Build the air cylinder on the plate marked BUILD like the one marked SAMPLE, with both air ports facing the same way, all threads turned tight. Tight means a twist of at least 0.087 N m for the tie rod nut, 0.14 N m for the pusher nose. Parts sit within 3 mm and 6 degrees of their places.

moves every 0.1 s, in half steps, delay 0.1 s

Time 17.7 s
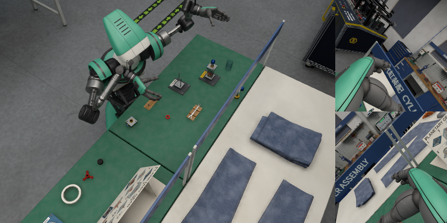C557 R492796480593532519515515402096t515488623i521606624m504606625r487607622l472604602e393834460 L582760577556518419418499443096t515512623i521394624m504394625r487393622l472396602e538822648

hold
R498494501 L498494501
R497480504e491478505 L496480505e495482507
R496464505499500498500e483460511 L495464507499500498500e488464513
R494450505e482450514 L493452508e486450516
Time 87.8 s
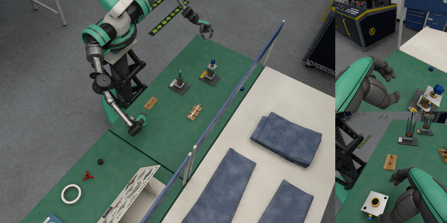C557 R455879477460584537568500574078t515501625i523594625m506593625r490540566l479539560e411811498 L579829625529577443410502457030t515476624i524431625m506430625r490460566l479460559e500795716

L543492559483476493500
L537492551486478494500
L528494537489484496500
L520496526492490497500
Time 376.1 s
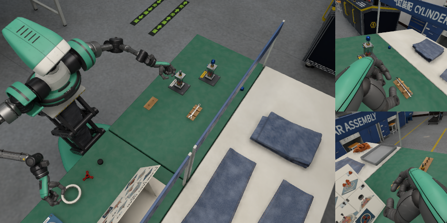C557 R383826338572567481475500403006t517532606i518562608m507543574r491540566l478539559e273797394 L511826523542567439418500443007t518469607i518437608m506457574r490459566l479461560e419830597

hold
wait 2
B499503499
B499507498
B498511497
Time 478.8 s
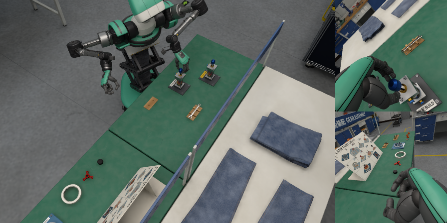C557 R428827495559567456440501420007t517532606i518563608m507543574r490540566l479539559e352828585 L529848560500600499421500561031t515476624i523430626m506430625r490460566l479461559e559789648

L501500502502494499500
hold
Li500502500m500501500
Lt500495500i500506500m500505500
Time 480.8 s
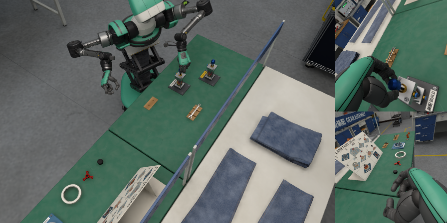C557 R428827495559567456440501420007t517532606i518563608m507543574r490540566l479539559e352828585 L530848560500600500473501596016t514470624i525438626m505441624r490460559l479460553e569796657

L496500500500536500500r500499498
L496500500500556500500r499499498l500499499
L496500500501566502500e519532511
L496500500501568502500
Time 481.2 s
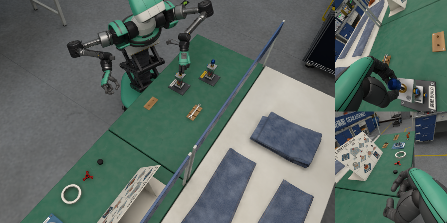C557 R428827495559567456440500420007t517532606i518563608m507543574r490540566l479539559e353828585 L530849560501600499504501600016t515470624i523437626m505441624r490458556l478459551e572801659

L494500501500562500500i498522491r500498499
L494500501500544500500
Lt501467485i497522491m501511494
hold
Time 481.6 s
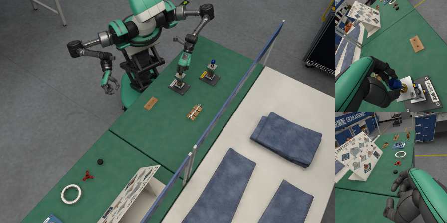C557 R428827495559567456440501420007t517532606i518563608m507543574r490540566l479539559e352828585 L530849560500600499540501591016t518470624i526437626m505443624r490457556l478459551e575807659

L493500504503502501500
hold
hold
L493500504502516499500
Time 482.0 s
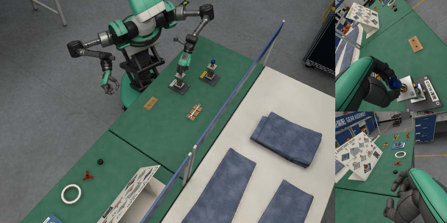C557 R428827495559567456440501420007t517532606i518563608m507543574r490540566l479539559e352828585 L530849560500600499541501591016t518470624i524437626m505442624r490457556l478459551e575808658

L492500502502538499500
L490500503503556501500t499467485i497523491m500510495
L490500503501568502500e493528463
L491500505501570502500e488524459
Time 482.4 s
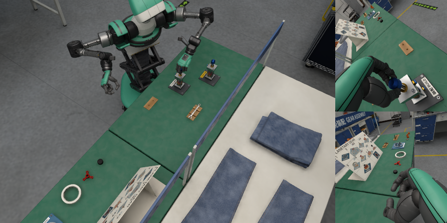C557 R428827495559567456440501420007t517532606i518563608m507543574r490540566l479539559e352828585 L530849559500600499566501575016t519470624i524436626m505443624r490457556l478459551e575812655

L491500505503564501500t497467486e483522453
L494500505503546501500e485512467
L494500505502522499500e492504484
hold
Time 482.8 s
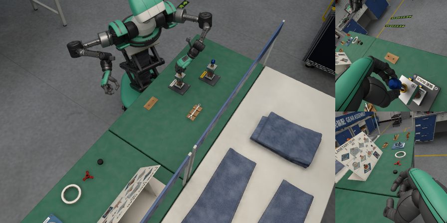C557 R428827495559567456440501420007t517532606i518563608m507543574r490540566l479539559e352828585 L529849559499600499590501544016t518470624i525437626m505443624r490457556l478459551e572816648

hold
L494500505503506501500
L495500507502526499500
L495500507502548499500
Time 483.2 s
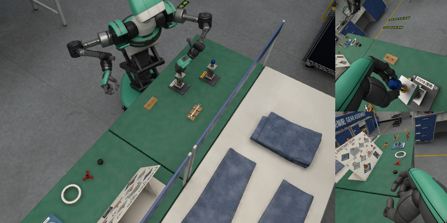C557 R428827495559567456440501420007t517532606i518563608m507543574r490540566l479539559e352828585 L529849559500600498593501537016t516470624i525437626m505443624r490457556l478459551e571817646

L496500505504562498500
L496500506504570498500e456502439
L496500506502568499500t499467485m501509496
L496498506502558499500
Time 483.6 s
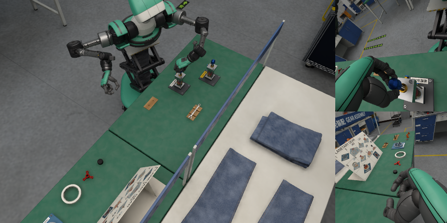C557 R428827495559567456440501420007t517532606i518563608m507543574r490540566l479539559e352828585 L529849559499600499600501491015t516470624i525437626m505443624r490457556l478459551e563818634

L499498507502536499500
hold
hold
L500498504502502499500t500474490i496517494m500507497
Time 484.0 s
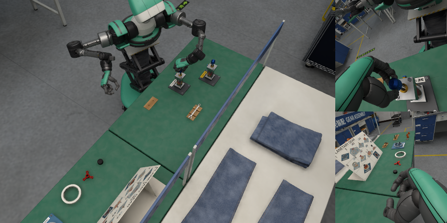C557 R428827495559567456440501420007t517532606i518563608m507543574r490540566l479539559e352828585 L528849559498600499597501476015t514470624i526437626m506442624r490457556l478459551e560819630

L501498502500496500500t500491498i498506499m500502499
L500496504502470499500t501501500i500499500m500499500e523496524
L501494506503442496500t501501500i500499500
L501496506503422496500t502501500i500498500m500499500e552488568
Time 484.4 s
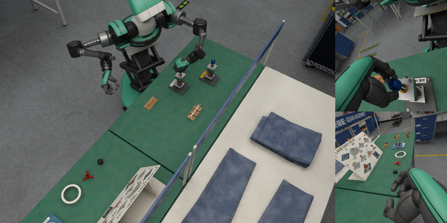C557 R428827495559567456440501420007t517532606i518563608m507543574r490540566l479539559e352828585 L528848560499600499600501498020t513473624i526436626m507440625r490457556l478459551e564818636

L501496506502408499500t502501500i500497500m500499500
L500498504500398500500t502504499i500494499m500494499r500501501l500501501
L501498502500394500500t502505499i499495499m500491499r500501502l500501504e533466578
L501498502501394502500t501504500m499491500r500502506l500501503
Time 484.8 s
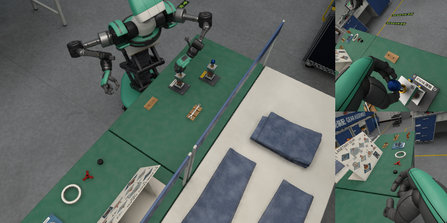C557 R428827495559567456440501420007t517532606i518563608m507543574r490540566l479539559e352828585 L529848560501600500576499565029t515476624i525431625m507434624r490458557l478459552e574814652

L501498502500398500500t500500501i499499500m500496501r500501504l501501506
L501498502500402500500i499500500r500502506e490440530
L500498500500404500500r500501505l501501504
L500498500500412500500l500500502
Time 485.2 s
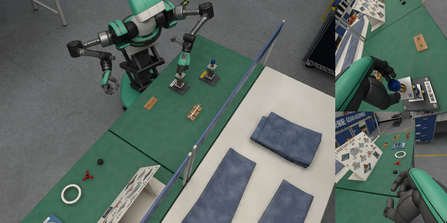C557 R428827495559567456440501420007t517532606i518563608m507543574r490540566l479539559e352828585 L529848560500600500512500599032t515477624i524430625m507430625r490460564l479461558e572801659

L500500500499422498500r500500502l500500501e469450487
L500498500499448498500r500500501
hold
L501498502500496500500
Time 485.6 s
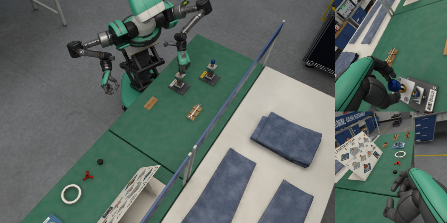C557 R428827495559567456440501420007t517532606i518563608m507543574r490540566l479539559e353828585 L529848560500600499473501596032t515477625i524430625m507430625r490460566l478461559e568795657

L501500502
Lt500498500i500501500m500502500
Lt500495500i500504500m500505500
L502500499t500495500i500504500
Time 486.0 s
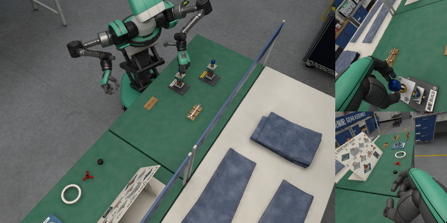C557 R428827495559567456440501420007t517532606i518563608m507543574r490540566l479539559e353828585 L529848560500600499473501596030t515476625i524430625m507431625r490460566l478461559e568795657

Lt500495500i500504500m500505500
L502498499500502500500t500500499i500504500m500505500
L500500500500520500500t500501500i500504500m500505500
L500504500500542500500i500502500m499500500
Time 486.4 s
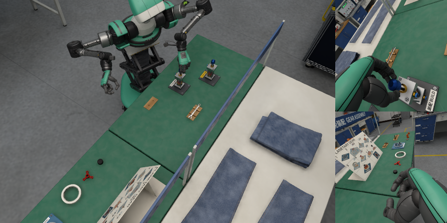C557 R428827495559567456440501420007t517532606i518563608m507543574r490540566l479539559e353828585 L529848560501600500479500598023t515474624i524436625m507437626r490460566l478461559e569796658

L500504500500558500500t501486497i499504499m500504498r500500499
L498502501499568503500t502473492i498510497m499510495r500500497l501500498e523540511
L498502501499566503500t503463484i497517493m499516492
L497500499498558501500t501471488i498515494m499513494r500500497l501500497
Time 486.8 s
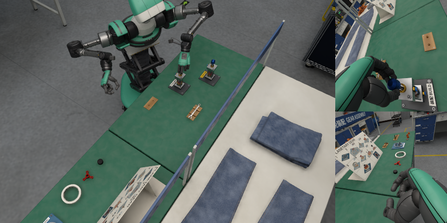C557 R428827495559567456440501420007t517532606i518563608m507543574r490540566l479539559e353828585 L529849560500600500519500598018t517470624i524436625m506439625r490460564l479461558e573802659

L497500499500538500500t499476491i498514495m500511495r500500497
L497500499500516500500t497473489i498516495m501512495l501500498
Lt496470487i497518494m501513494r500500497l500500498
Lt496468485i497518493l500500498
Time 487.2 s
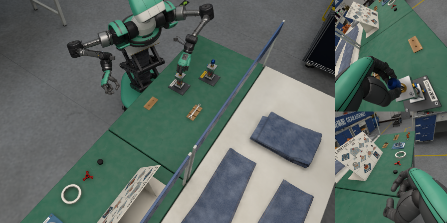C557 R428827495559567456440501420007t517532606i518563608m507543574r490540566l479539559e353828585 L530849560500600500541501591016t521469624i524436625m505440624r490460561l479461555e574807659

Lt498472488i498516494m500511494
L498498501t497488497i500507498m500505498r500499500
L501498502500500500500t500501500i501500500m500499500r500500501l500500501
L501498502500488500500t500501500i500499500
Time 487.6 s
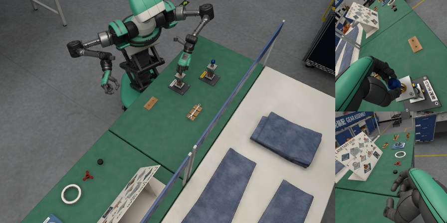C557 R428827495559567456440501420007t517532606i518563608m507543574r490540566l479539559e352828585 L530849560500600499541501591017t521470624i524435625m505440624r490460559l479461554e574807659

L500498500500472500500t500502500i499498500m500498500e495478507
L498498501499470498500t500502500i499498500m500497500
L498498501499478498500t499504500i500496500m500494500r500500501l501500501
L500500500500488500500t497509500i500491500m500489501r500500502l501500502
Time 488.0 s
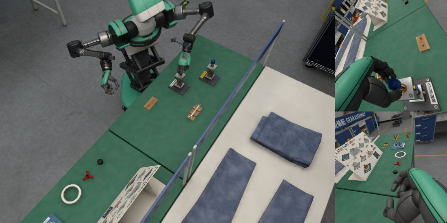C557 R428827495559567456440501420007t517532606i518563608m507543574r490540566l479539559e352828585 L530849560500600499525501597023t521473624i523433625m505437625r490460560l478461555e574804660

Lt496507500i500493500m501490501r500499503l500500502
Lt496505500i500496500r500499503
Lt497501500r500500503l500500502
hold
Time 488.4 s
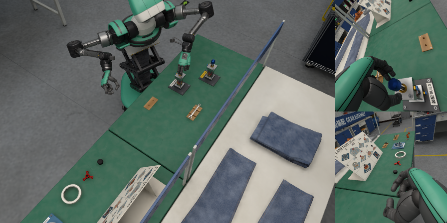C557 R428827495559567456440501420007t517532606i518563608m507543574r490540566l479539559e352828585 L530849560500600499521501598040t517481624i524425625m506426625r491460564l478461557e573803660

Lr500500502l500500502
Lt499500500
L499502503
hold
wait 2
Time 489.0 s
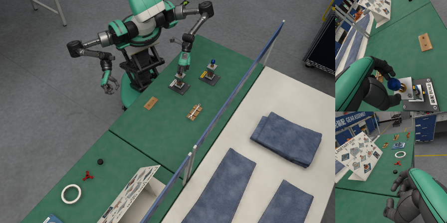C557 R428827495559567456440501420007t517532606i518563608m507543574r490540566l479539559e352828585 L530849560500600499521501598040t515481624i524425625m506426625r491460566l478461559e574803660

L500476500
L503454501500498500500
L511450508499492503500
L523458515501486506500e501486524
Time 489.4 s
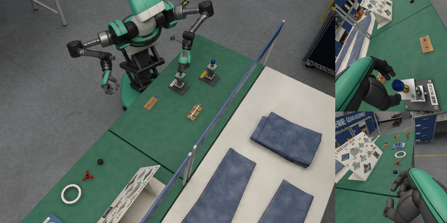C557 R428827495559567456440501420007t517532606i518563608m507543574r490540566l479539559e352828585 L531842561499600499519501598040t515481624i524425625m506426625r491460566l478461559e573802661

L537472524500478509500e507490539
L547484530499470512500
L552490532498468514500
L553494534500466513500
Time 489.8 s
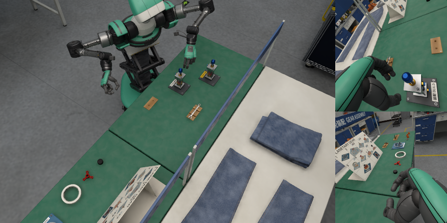C557 R428827495559567456440501420007t517532606i518563608m507543574r490540566l479539559e352828585 L540837567491600497498503600040t515481624i524425625m506426625r491460566l478461559e575802671

L554494535500466513500
L553492534498466514500
L554492535498466514500e505510549
L554492535498466514500
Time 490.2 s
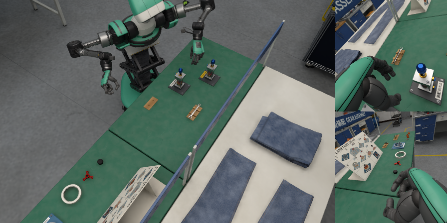C557 R428827495559567456440501420007t517532606i518563608m507543574r490540566l479539559e352828585 L551836574481598492472502596040t515481624i524425625m506426625r491460566l478461559e578805682

L554492535497466513500
L551492535496468511500
L551492535495468512500
L552492536493466513500
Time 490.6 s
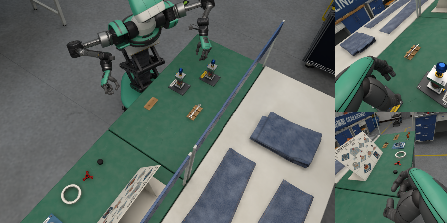C557 R428827495559567456440501420007t517532606i518563608m507543574r490540566l479539559e352828585 L562834581475595483449502586040t515481624i524425625m506426625r491460566l478461559e578810693

L552494536493466513500
L552494536492466511500
L552492536491466509500
L552492536491466509500
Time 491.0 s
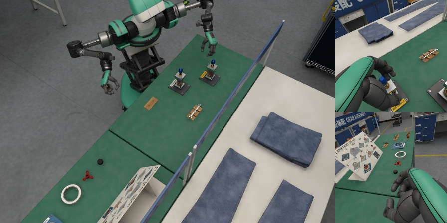C557 R428827495559567456440501420007t517532606i518563608m507543574r490540566l479539559e352828585 L574833589472591469428502570040t515481624i524425625m506426625r491460566l478461559e578816703

L549494535491466509500
L549494535490466507500
L550492537488468506500
L550492537488468506500
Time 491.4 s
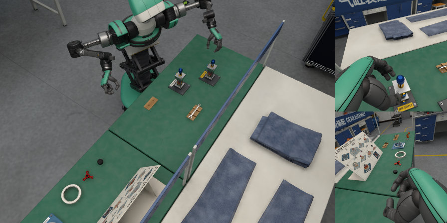C557 R428827495559567456440501420007t517532606i518563608m507543574r490540566l479539559e352828585 L584831596476587457414502552040t515481624i524425625m506426625r491460566l478461559e576820708

L549494535488466506500
L549494535487466505500
L549494535487466502500
L548494536487466502500
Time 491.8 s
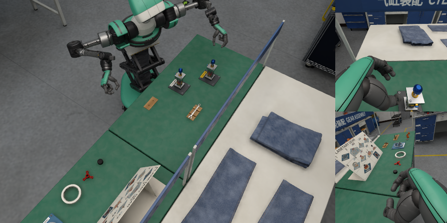C557 R428827495559567456440501420007t517532606i518563608m507543574r490540566l479539559e352828585 L595830603485581443404502528040t515481624i524425625m506426625r491460566l478461559e574826715

L547494535487466502500
L547494535485466501500
L549494534485466501500
L547494535487468502500
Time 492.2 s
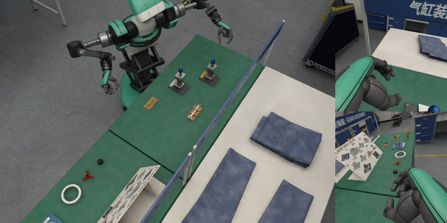C557 R428827495559567456440501420007t517532606i518563608m507543574r490540566l479539559e352828585 L608828611502573432400502499040t515481624i524425625m506426625r491460566l478461559e571831721

L542494530489472501500e495512507
L534496523491474500500e496510505
L525498519493480499500e496510500
L518494513494488501500
